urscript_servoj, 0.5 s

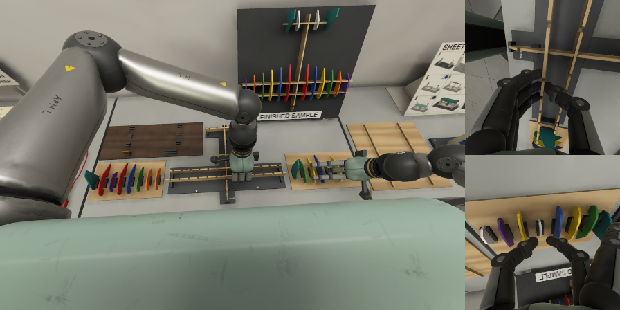R joints 91 104 -125 129 -40 -18 11, 341 -414 55, 34 14 -93, -5 99 14, 12, tips 0 -16 145, 23 101 130, 0 14 146, -23 102 130. L joints 88 2 -109 105 -70 3 12, 336 -48 73, -17 0 -99, 99 0 -17, 0, tips 0 9 144, 23 -7 146, 0 -7 146, -23 -7 146. Torso joints 743. Base. Camera 116 -7 683, 45 -3 -89, -6 -100 0
servoj([1.5843, 1.8111, -2.1754, 2.2465, -0.6940, -0.3150, 0.1900]) # right
rq_move(231) # right
set_thumb([0.000, -0.016, 0.145]) # right
set_index([0.023, 0.101, 0.130]) # right
set_middle([0.000, 0.014, 0.146]) # right
set_ring([-0.023, 0.102, 0.130]) # right
servoj([1.5366, 0.0381, -1.9003, 1.8333, -1.2253, 0.0479, 0.2079]) # left
rq_move(255) # left
set_thumb([0.000, 0.009, 0.144]) # left
set_index([0.023, -0.007, 0.146]) # left
set_middle([0.000, -0.007, 0.146]) # left
set_ring([-0.023, -0.007, 0.146]) # left
set_torso([0.743])
set_base([0.000, 0.000, 0.0000])

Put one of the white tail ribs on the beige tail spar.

servoj([1.5653, 1.7953, -2.2079, 2.2358, -0.6406, -0.3282, 0.1722]) # right
rq_move(230) # right
set_thumb([0.000, -0.017, 0.145]) # right
set_index([0.023, 0.103, 0.129]) # right
set_ring([-0.023, 0.103, 0.129]) # right
servoj([1.5246, 0.0178, -1.9247, 1.8419, -1.2241, -0.0145, 0.2366]) # left
set_thumb([0.000, -0.010, 0.133]) # left
set_index([0.023, 0.005, 0.141]) # left
set_middle([0.000, 0.003, 0.142]) # left
set_ring([-0.023, 0.003, 0.141]) # left
set_base([0.000, 0.000, 0.0002])
